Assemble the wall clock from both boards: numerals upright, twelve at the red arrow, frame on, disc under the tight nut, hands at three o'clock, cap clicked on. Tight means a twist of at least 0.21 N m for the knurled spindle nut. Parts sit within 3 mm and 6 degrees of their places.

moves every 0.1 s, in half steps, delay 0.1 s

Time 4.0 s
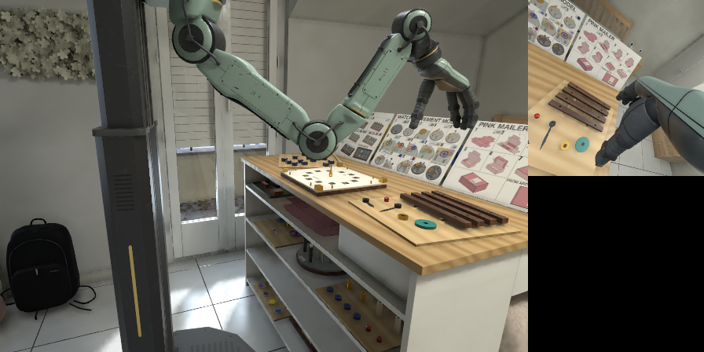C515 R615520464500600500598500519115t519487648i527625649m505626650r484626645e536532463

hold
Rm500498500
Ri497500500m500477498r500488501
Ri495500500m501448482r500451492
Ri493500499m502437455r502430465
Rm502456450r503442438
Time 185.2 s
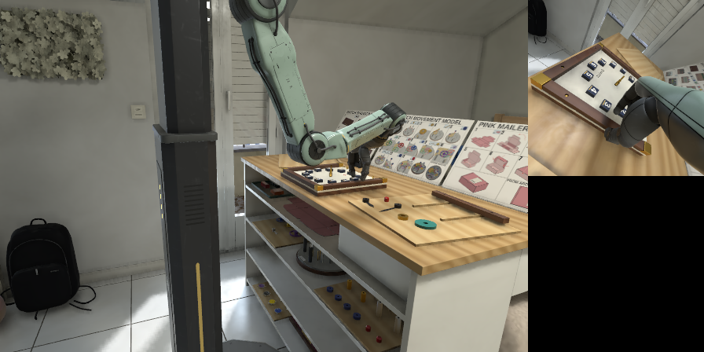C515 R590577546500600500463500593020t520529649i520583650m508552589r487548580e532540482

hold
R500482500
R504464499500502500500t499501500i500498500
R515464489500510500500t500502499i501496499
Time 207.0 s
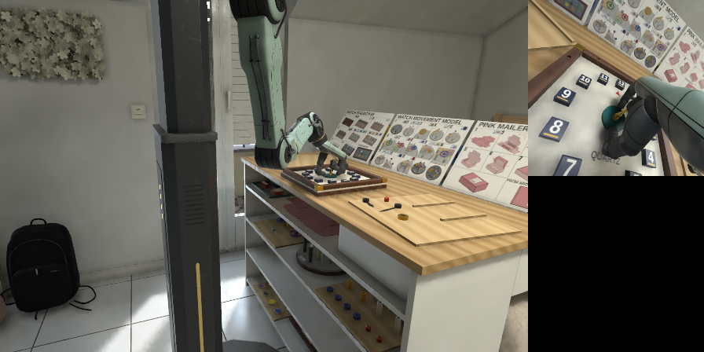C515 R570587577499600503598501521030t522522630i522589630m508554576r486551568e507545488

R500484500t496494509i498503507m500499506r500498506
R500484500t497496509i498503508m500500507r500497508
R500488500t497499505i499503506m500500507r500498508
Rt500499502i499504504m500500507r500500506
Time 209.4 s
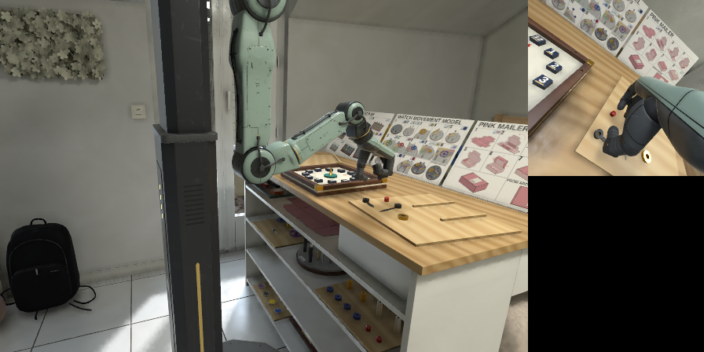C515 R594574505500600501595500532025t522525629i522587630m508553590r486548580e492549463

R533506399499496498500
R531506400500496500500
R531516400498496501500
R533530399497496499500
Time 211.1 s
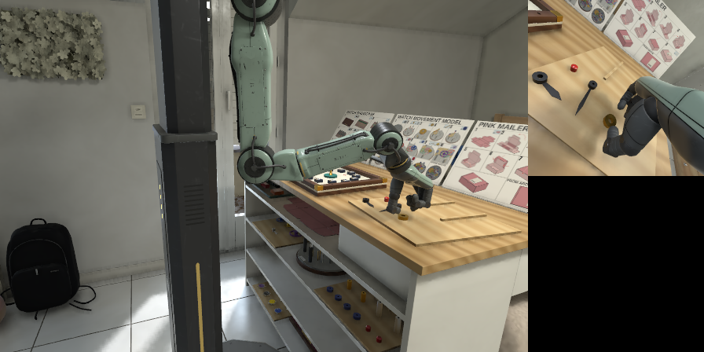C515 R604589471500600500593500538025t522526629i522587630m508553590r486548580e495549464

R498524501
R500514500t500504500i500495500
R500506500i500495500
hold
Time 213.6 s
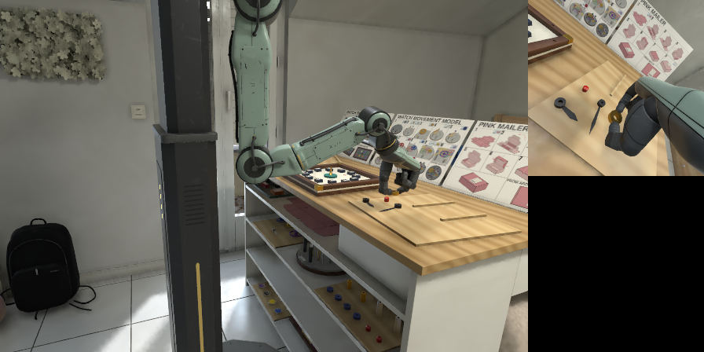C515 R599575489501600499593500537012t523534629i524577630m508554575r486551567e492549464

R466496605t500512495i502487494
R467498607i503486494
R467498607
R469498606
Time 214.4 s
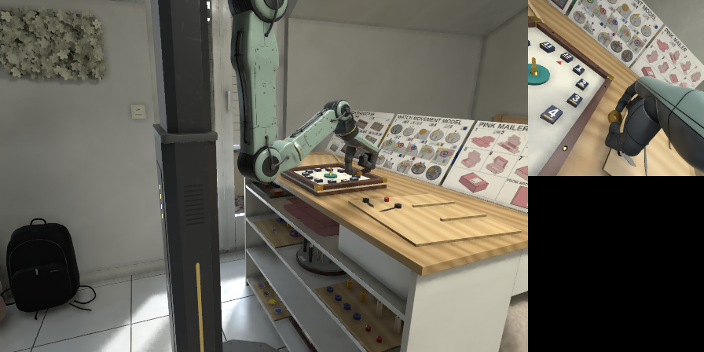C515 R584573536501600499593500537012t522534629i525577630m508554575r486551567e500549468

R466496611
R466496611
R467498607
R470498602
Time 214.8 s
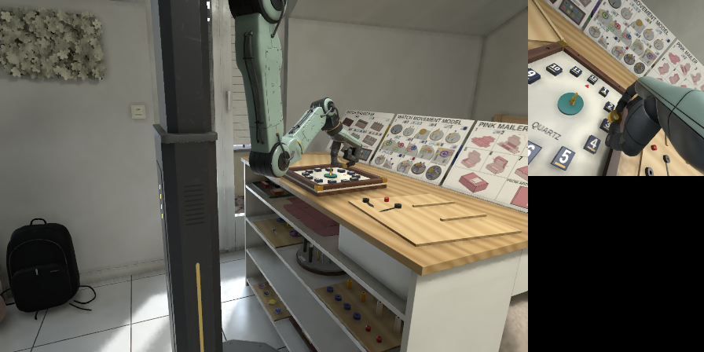C515 R576573561500600499593500537012t522534629i525577630m508554575r486551567e506547481

R476500583
R482502556t502512494
R490504528
R497504509t502512495
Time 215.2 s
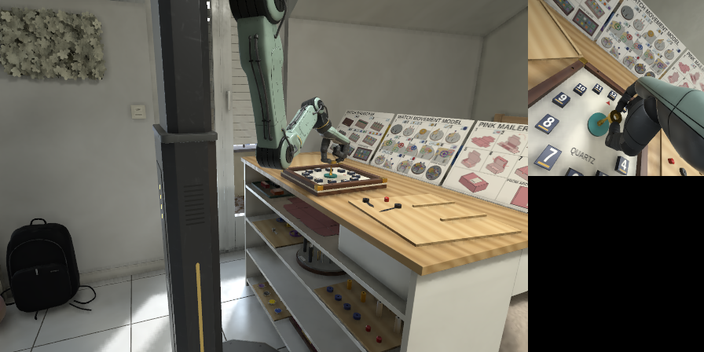C515 R571573577500600499593500537012t522534629i524577630m508554575r486551567e508545489

R500504500t501507497i501490496
R499504498t500504498i500494497
hold
hold
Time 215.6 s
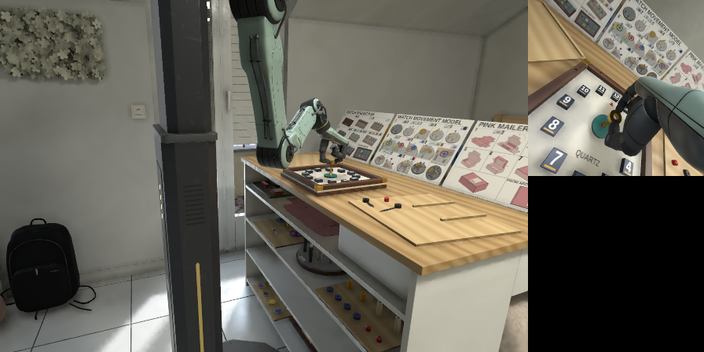C515 R571574577500600500593500537012t523534629i524577630m508554575r486551567e508545489

hold
R501504497501500502500
R501510497503500501500
R499520498503500501500
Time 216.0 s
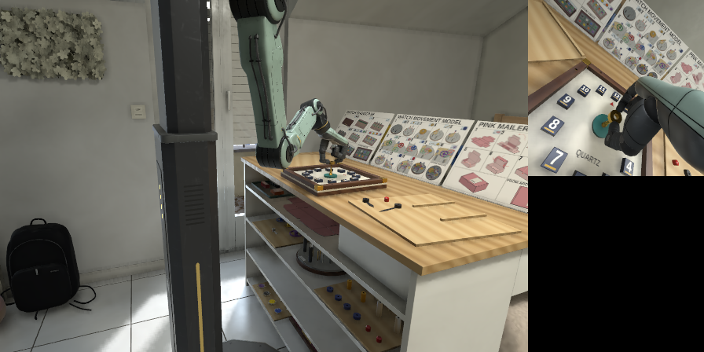C515 R571575577499600500593500537012t523534629i523577630m508554575r486552567e508545488

R499526498
R500530500
R500530500
R500524500
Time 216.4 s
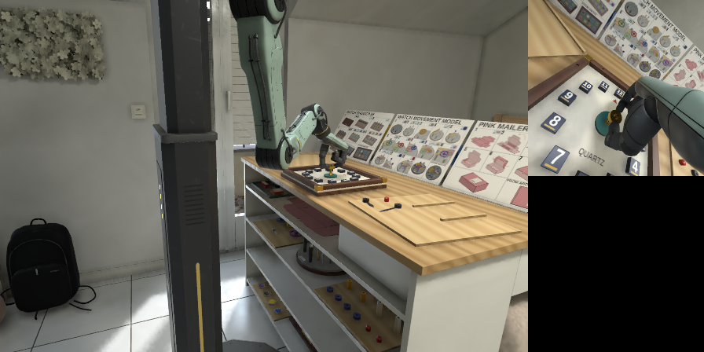C515 R571581577499600501593501537012t523534629i523577630m508554575r486552567e507546487

R499516498
R499512498
R500510500
R500506500
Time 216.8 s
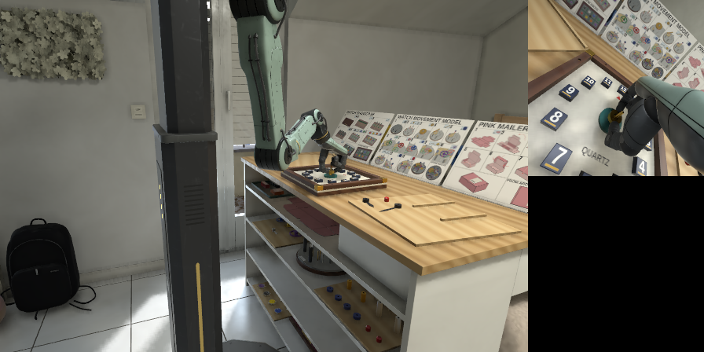C515 R571585577499600501593501537012t523534629i523577630m508554575r486552567e507546486

R500504500t500505498i502492497
R500504500
R500506500t500506498i502491497
Rt500507497i501489496
Rt500509497i501488495
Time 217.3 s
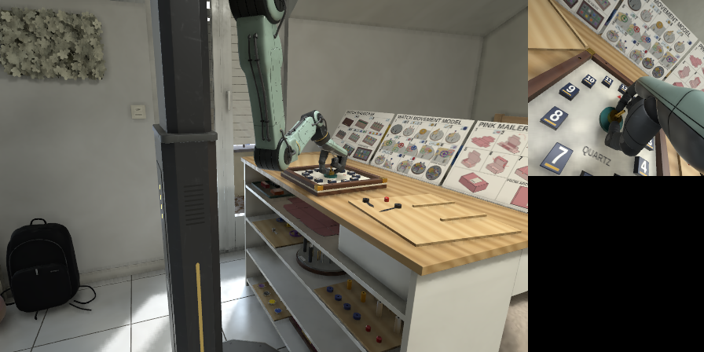C515 R571585577499600502593501537012t523535628i523577631m508554575r486552567e507546486

Rt500510496i502487494
Rt501512496i503485494
Rt500509497i502488495
R500504500t500503499i500496499
R501502502t500499500i499500500
R503496501499500498500i500501500
R505492503t500499500
R505488503501500496500t500499499i500501499
R506484505t500497500i500503499
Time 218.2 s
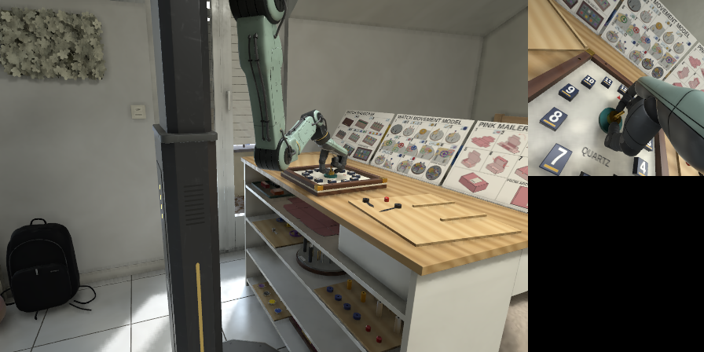C515 R572584577500600501593500537014t522532629i523578631m508554575r486552567e507546486

R506484505501500496500t500493501i499507500m500499504r500499503
R506486505t500491500i499510500m500498508r500499506
R505488503501500497500t497490505i498511504m500498509r500499506
R505488503501500496500t496490511i498508508m500500507r500499507
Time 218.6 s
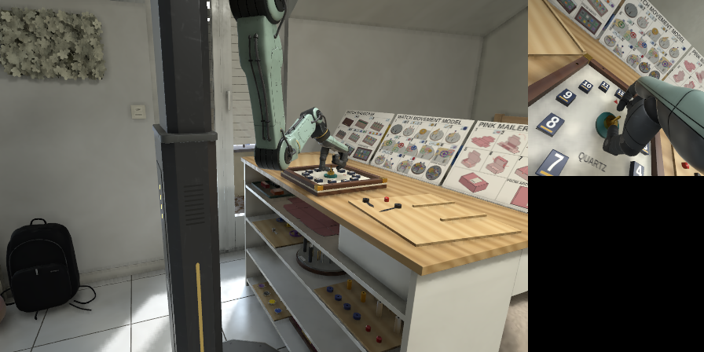C515 R573581578503600502593497537027t522524629i522587631m508552581r486550572e507546487

R503492501501500496500t497491515i498510514m500500506r500499506
R503498503501500497500t500491513i499507514r500499505
R505500503501500497500t502492508i500510510
R505500503501500496500t503489503i500511504r500499501
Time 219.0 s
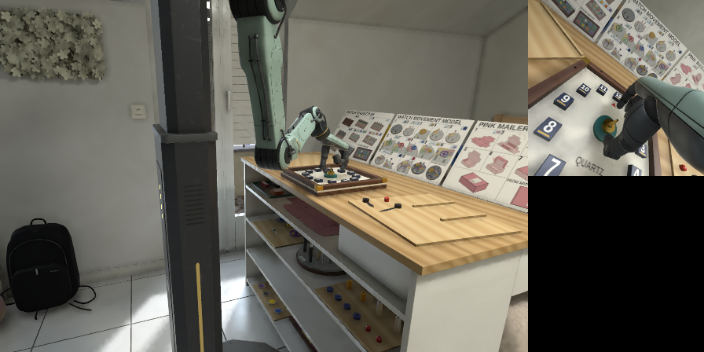C515 R574580578505600503593494537046t519511647i520600647m508552589r487549579e507546487

R503500501t502490501i500511501m500501501
R503500501501500497500t500490500i500510500
R505500503501500496500t499494500
R505502503501500496500t498497500
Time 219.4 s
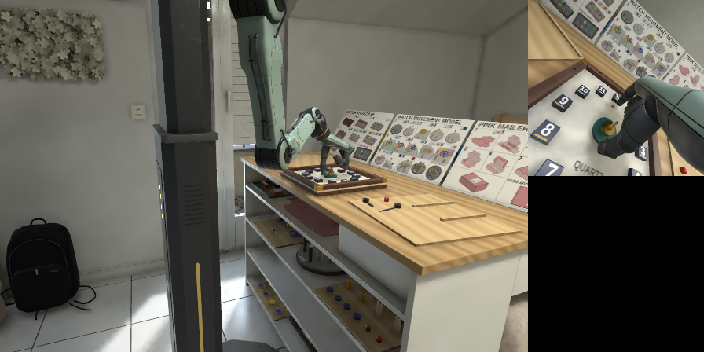C515 R575580579508600503592491537066t521499649i520614650m508553590r487548579e507546487

R504500505
R503500503501500497500
R505498503
R504500501
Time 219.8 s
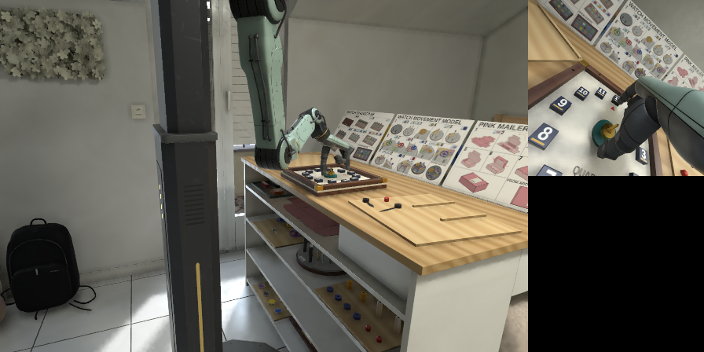C515 R576580580510599504592489537068t520497649i520616650m508553590r487548579e507546487

R505500503
R505500503
R505500503
R505500503
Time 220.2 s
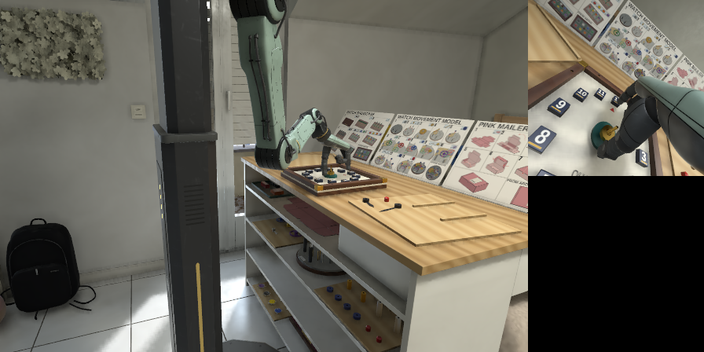C515 R577580580510599504592489537068t520497649i520616650m508553590r487548579e507545488

R505500503
R506500505
R508498504
R511498507
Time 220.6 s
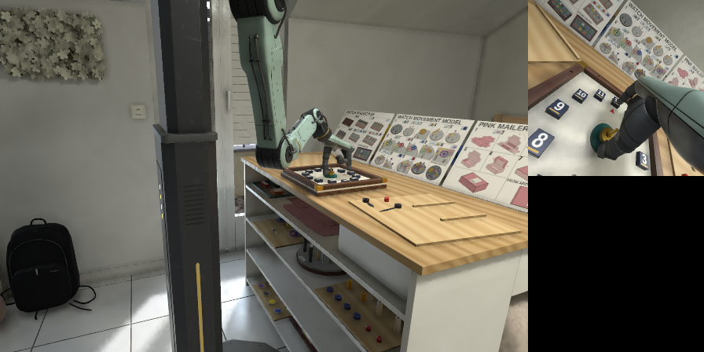C515 R578580581510599504592489537068t520497649i520616650m508553590r487548579e508545489

R511500522
R512500536
R524500536
R539498523t502507502
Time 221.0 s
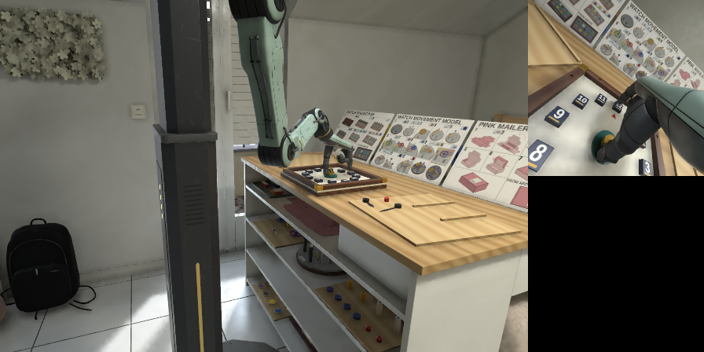C515 R580580586510599504592489537074t519491647i520616650m508553590r487548579e511543494

R544498499t499509502
R538500473t496509501
R520500458t493507500
R501500451t490501500
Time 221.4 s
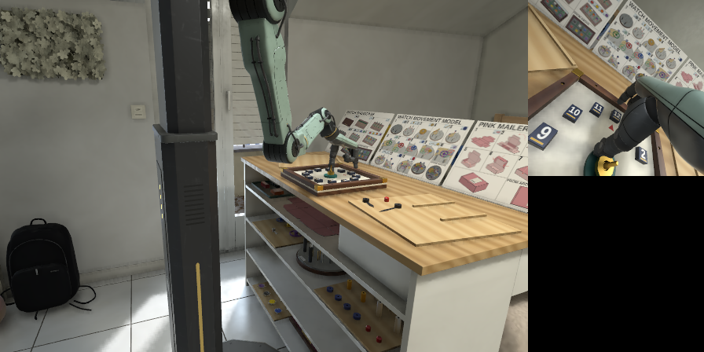C515 R588580585510599504592489536063t525502650i520616650m508553590r487548579e513543494

R477502461t493496499
R462502479t497494499
R459502503t501494499
R466502524t503495500
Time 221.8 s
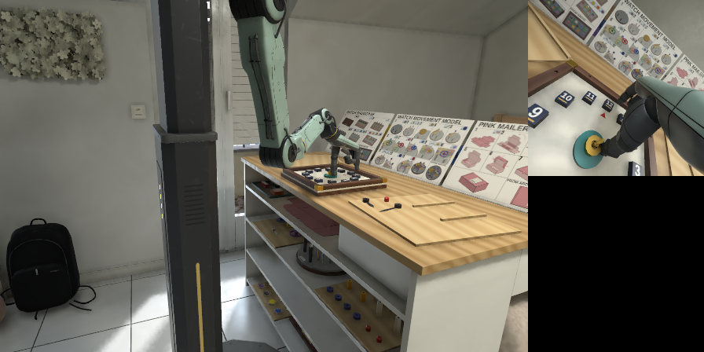C515 R583580578511599504592489537065t515501649i520616650m508553590r487548579e509545488

R481500540t506496500
R500498546t507499500
R521498540t508503501
R539498523t506507502
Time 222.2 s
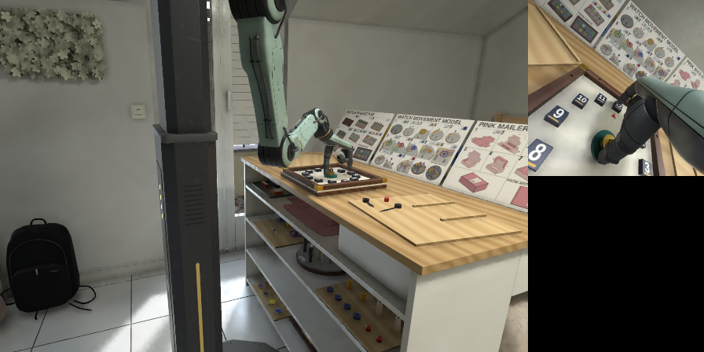C515 R580580586510599504592489538075t519490647i520616650m508553590r487548579e511543494

R544500499t502508502
R538500475t498509502
R523500459t494507501
R504500453t491503500
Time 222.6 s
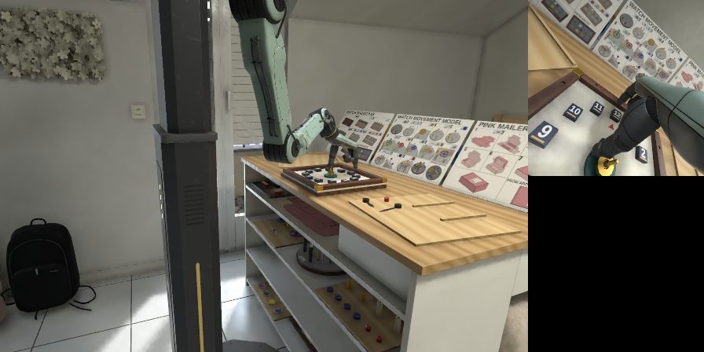C515 R588580585510599504592489537065t530500650i520616650m508553590r487548579e513543494

R479502460t489497499
R463502476t491492498
R456502499t494488498
R461502523t499487498
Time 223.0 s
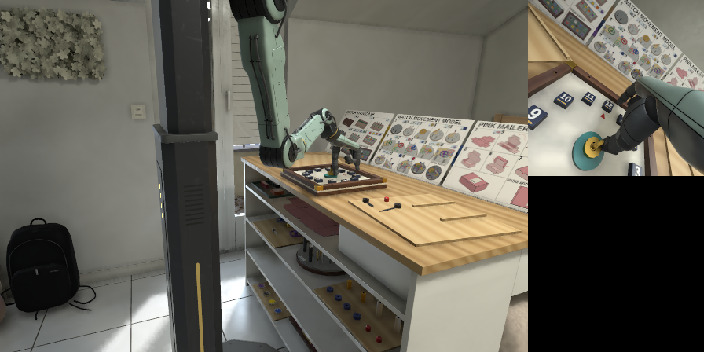C515 R584580578510599504592489537061t515504649i520616650m508553590r487548579e509545488

R479500540t503490499
R500500546t506495500
R522500537t508500501
R539498523t508505502
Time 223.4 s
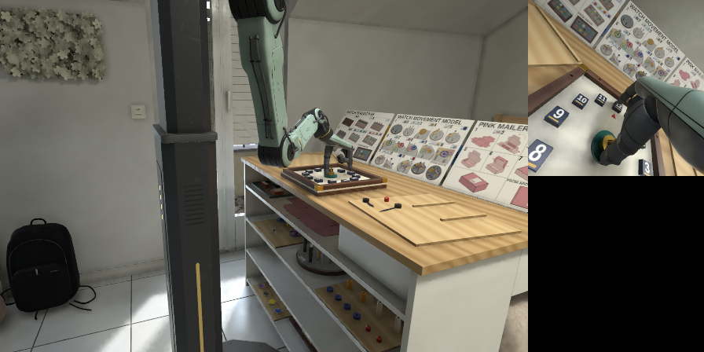C515 R580580586510599504592489538077t515488647i520616650m508553590r487548579e511543494

R544498501t504508502
R541500477t499510502
R523500459t494510502
R505500450t491508502
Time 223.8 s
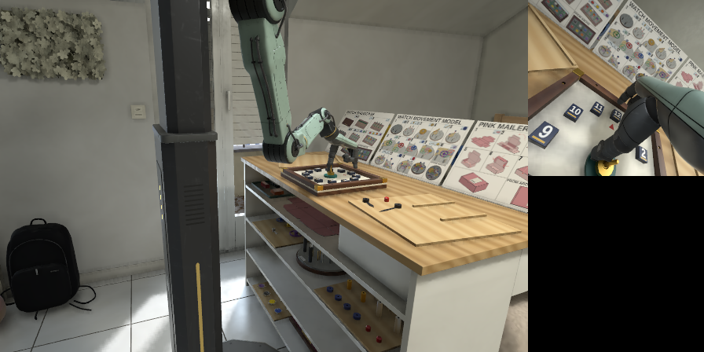C515 R588579586510599505593489536071t535494648i520616650m508553590r487548579e513543494

R484504455t487501500
R464504472t485493498
R455504496t485485497
R458502520t493483497
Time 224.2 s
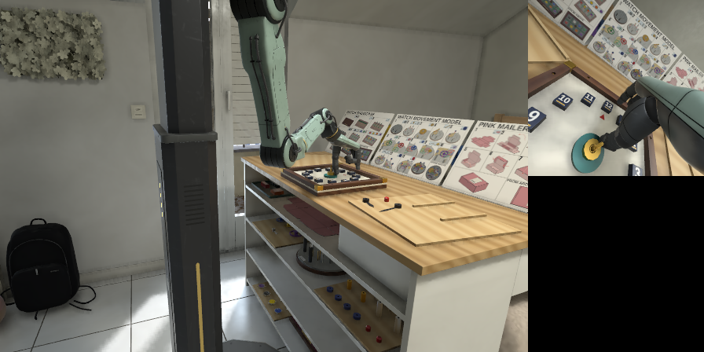C515 R584580578510599504592489536057t516508649i520616650m508553590r487548579e509545488

R472502524t500487498
R486500515t504492499
Rt505498500
Rt506503501
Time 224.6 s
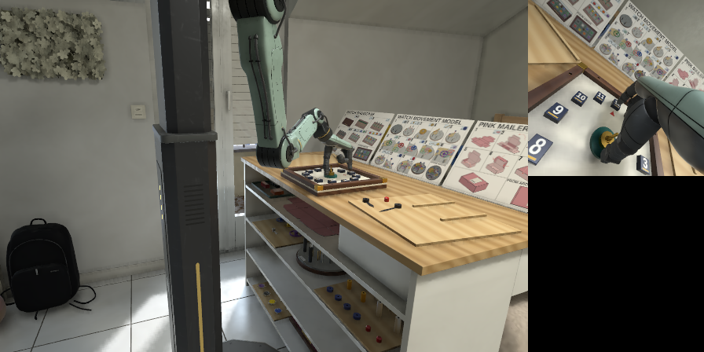C515 R579580582511599504592489537073t513492647i520616650m508553590r487548579e508545489

Rt505505502
hold
R501502504
R507500517
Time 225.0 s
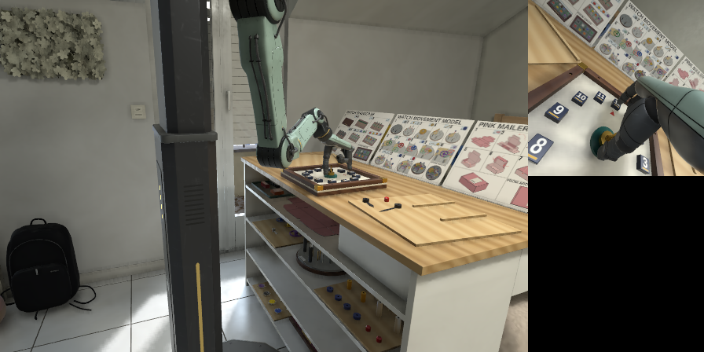C515 R579580582510599504592489537070t519495649i520616650m508553590r487548579e508545490

R514500531t501502500
R527498531
R538498521t501507501
R544498499t499510501
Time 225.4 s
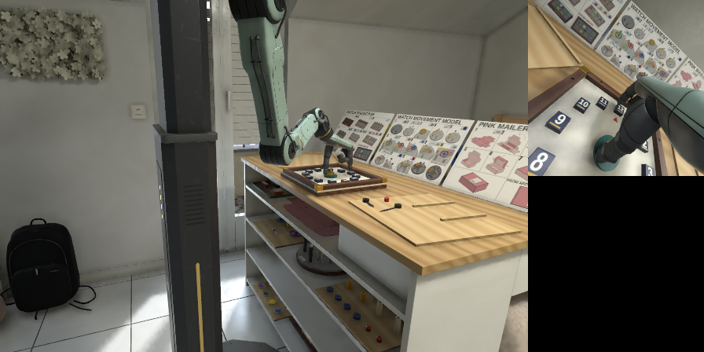C515 R582580588510599504592489537074t522491648i520616650m508553590r487548579e512542496

R538500475t496509501
R520500458t493506501
R501500451t490501500
R479500460t493497500
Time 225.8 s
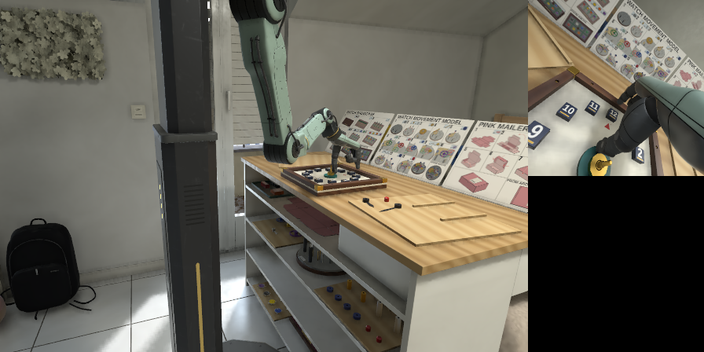C515 R589580583510599504592489537061t522504650i520616650m508553590r487548579e512544492

R462500481t496494499
R459502505t501495499
R466502524
R481500540t506496500
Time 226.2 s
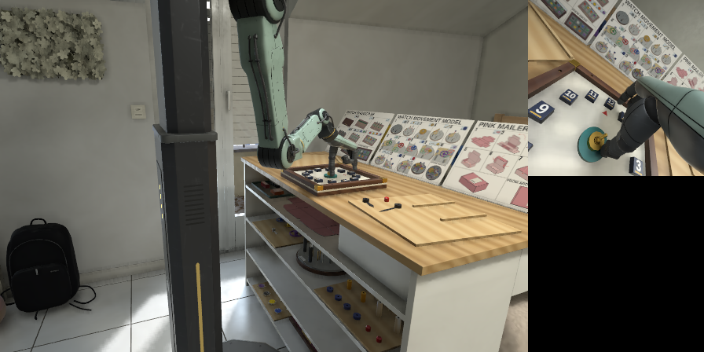C515 R581580579511599504592489537067t513498648i520616650m508553590r487548579e509545489

R500498546t508498501
R521498540t510503502
R540498525t507507502
R544500499t503509502
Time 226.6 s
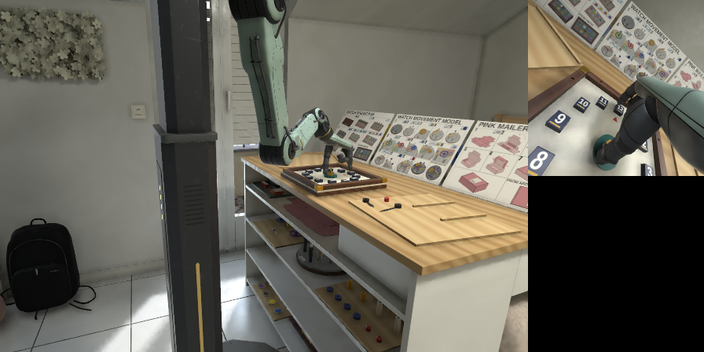C515 R582580588510599504592489538075t523490648i520616650m508553590r487548579e512542496

R538500475t498509501
R521498460t494506501
R504500453t491503500
R481502460t489497499
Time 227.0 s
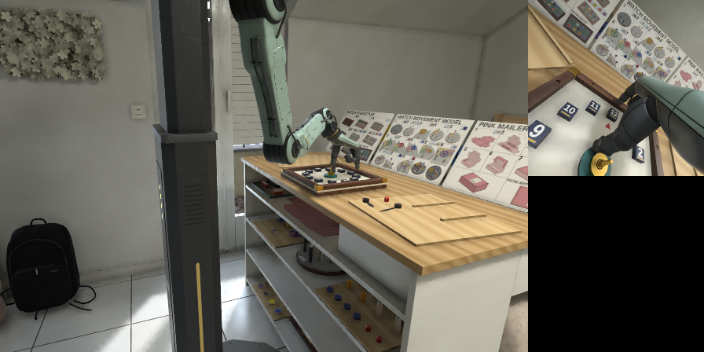C515 R588580583510599504592489537060t527505650i520616650m508553590r487548579e512544492

R463502476t490491498
R449502497t493487498
R448502514498496501500t500496499i499497500
R465498515496478501500t505505500i499494500
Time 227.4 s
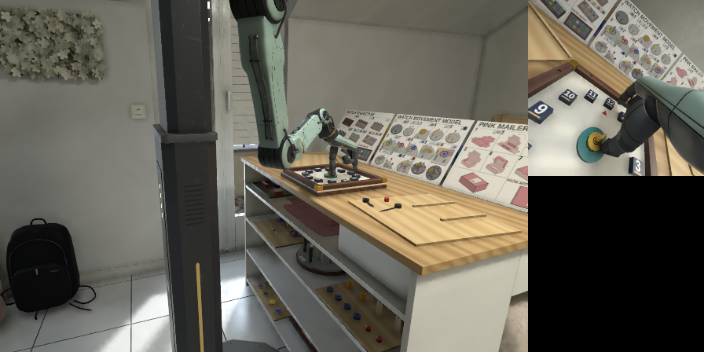C515 R580580579510599504592489538066t514499648i520616650m508553590r487548579e508545488

R485498505494456502500t504500500i500491500
R495498497494446502500i501490500
R497498497496446501500i500490496
R495498497496446501500i500490490
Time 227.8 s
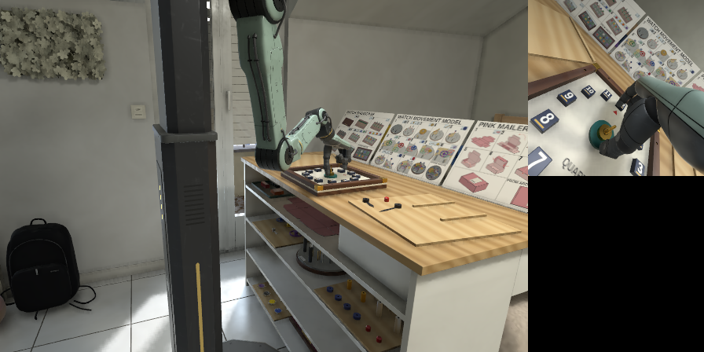C515 R576579580509600503575491565059t519500648i520604650m508553590r487548579e508546484

R494498500494446502500i501490485
R496500499494446502500i502491485
R497500499497444503500t501505501i500499500
R497500497497444503500t501515501i500496503m500500498r500500498
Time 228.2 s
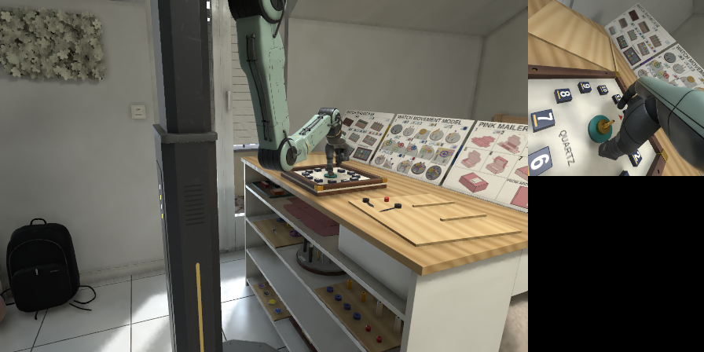C515 R575579580507600502542495590053t519499648i521590632m508553590r487548579e512545484

R495500497497446503500t500504500i501498496m500499500r500500501
R493498498497446503500t500503500i501498493r500500501
R495500497497446503500t500502499i501500495m500500501
R496506499497446503500t500507495i500499499
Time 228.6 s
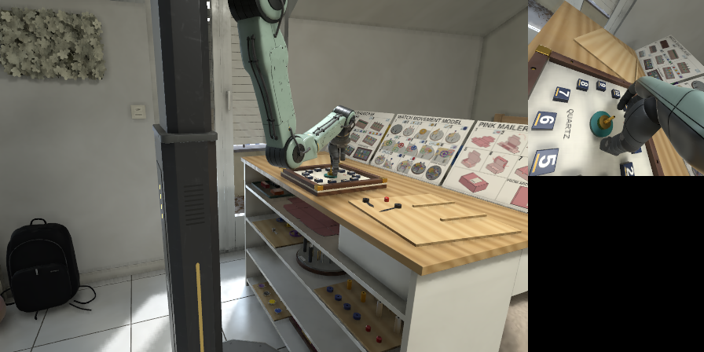C515 R573579580505600502501498600044t520507649i522588631m508552590r487548580e519543488

R495512497495446504500t501510487
R495512497495446504500t502511482
R495510497497446503500t502510485
R495508497497446503500t499504502i501494499m500500498r500500498
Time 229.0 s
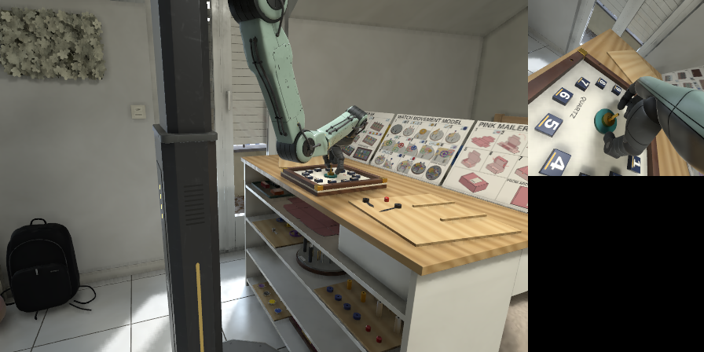C515 R572582579503600501461500592029t521521633i522587630m508553590r487548580e527539495

R495508497497446503500t499497503i500499500m500500499r500501500
R496510499497446503500t500501497i500501500m500500501r500500501
R496510499497450503500m500500501r500500501
R498506501499468503500t501503495
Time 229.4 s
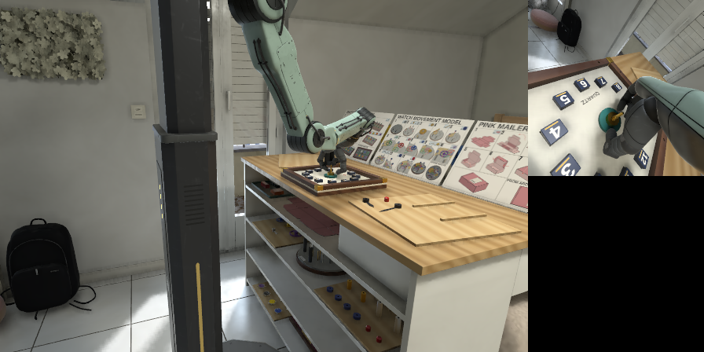C515 R571584579501600500427501568026t521524631i522586630m508552590r487548580e536532503

Rt501503498i501496499m500500498r500500498
Rt501500500i500500501m499500500r500500499
Rm500500501r500500501
Rt500499500m500500501r500500501
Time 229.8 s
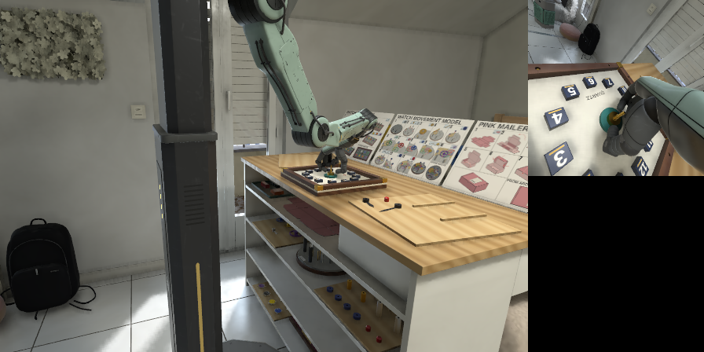C515 R571584579500600500421500561024t523526629i523585630m507552589r487548579e537531504

Ri500501500
R500502500
R500508500
R498512501t500501500i500498499
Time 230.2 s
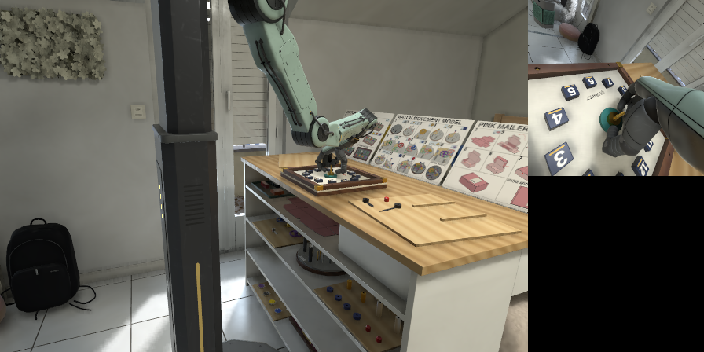C515 R571585579500600500421500561025t523525628i522587631m508553590r487548580e537531504

R498510501t500505500i501495499
R500506500
Ri500496500
Rt500502500i500496501
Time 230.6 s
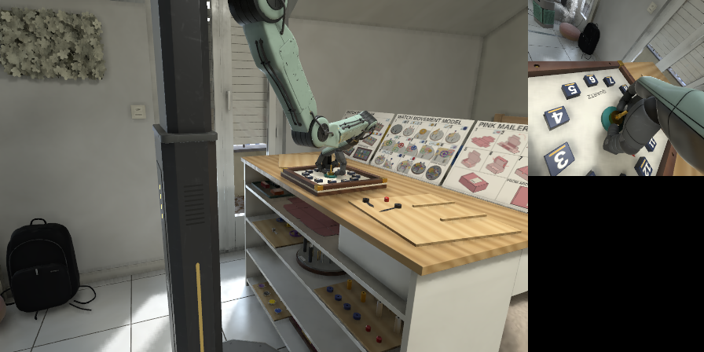C515 R571586579500600500421500561018t523530628i523582630m508553590r487548580e537531504

R500500500t500502500i500496501
R500500500500504500500t500502500i501496500
R500502500500524500500t500503500i501495500
R502502499500544500500t500502499i500497499
